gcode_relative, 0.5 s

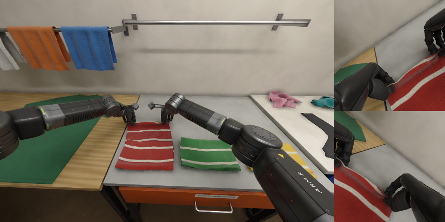R 679 19 203, -2 13 -99, 99 15 0, 3, tips 16 36 124, 22 53 126, 8 54 126, -13 47 122, -28 49 109. L 669 197 202, 0 -13 -99, -100 4 0, 0, tips 16 -37 124, 22 -53 126, 2 -50 125, -13 -47 122, -28 -49 109. Base. Head 0 30. Camera 148 1 681, 80 0 -60, 0 -100 0

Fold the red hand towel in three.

T1 G91 G1 X-28.1 Y-2.1 Z42.6 A-0.1 B-5.4 C-0.4 S0.0
T2 G91 G1 X-20.3 Y-1.8 Z41.9 A0.0 B-5.3 C-0.7 S0.0
T2 M100 (thumb) -0.4 -1.4 -0.6
T2 M100 (index) 0.1 1.1 -0.7
T2 M100 (middle) 0.0 1.0 0.4
